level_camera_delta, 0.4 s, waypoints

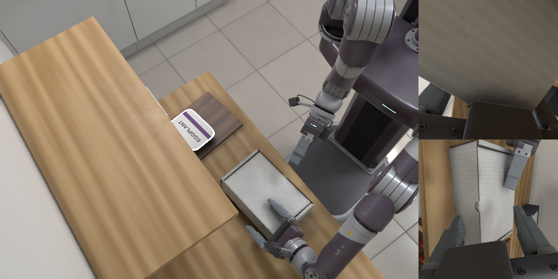R 199 1048 450, -44 62 -65, -35 -78 -52, 70. L 92 1112 297, -56 34 75, -63 42 -66, 89. Base. Camera 1194, -5 90 44, 100 5 0

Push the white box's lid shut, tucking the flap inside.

R500500499500500500500 L499489499501499500499
